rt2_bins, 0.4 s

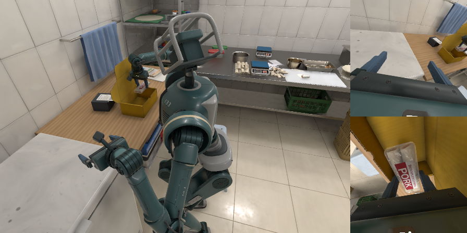R 302 -446 131, -9 -28 -96, 94 -34 2, 54. L 367 258 258, 68 -64 -34, -68 -74 3, 110. Base. Camera 99 761 753, -1 -81 -59, -100 2 -2

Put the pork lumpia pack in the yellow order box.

0 141 159 125 127 129 133 149 128 128 128 128 128 128 0 128 128 128
